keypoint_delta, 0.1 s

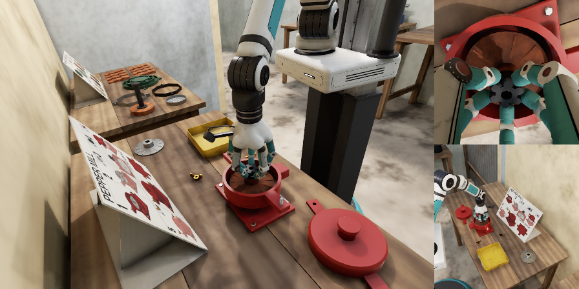R 49 409 502, 0 100 0, 71 0 71, 33, tips 0 -24 145, 21 -7 144, 15 19 145, -15 21 145, -25 -8 146. Camera 517, -5 54 84, 99 10 0

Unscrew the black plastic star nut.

R500498499512501512491501490t500522487i473507483m478478480r519470477l534512476
